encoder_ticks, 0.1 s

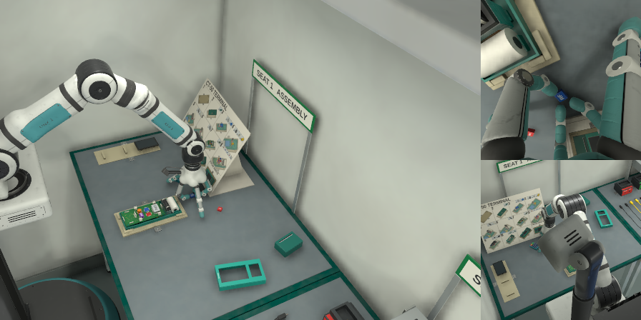R joints 3 52 89 0 39 -14, 647 -29 5, 0 0 -100, 98 20 0, 29, tips 0 -22 132, 111 -36 131, 13 18 133, -13 18 133, -112 -37 129. Torso joints 697. Base. Camera 182 -1125 1182, 40 66 -64, 88 -46 7
2081,2639,3062,2049,2491,1884,29,0,-22,132,111,-36,131,13,18,133,-13,18,133,-112,-37,129,697,0,0,2048

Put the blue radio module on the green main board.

2081,2639,3063,2049,2491,1884,24,0,-19,132,114,-37,128,11,15,133,-11,15,133,-112,-36,131,697,0,0,2048
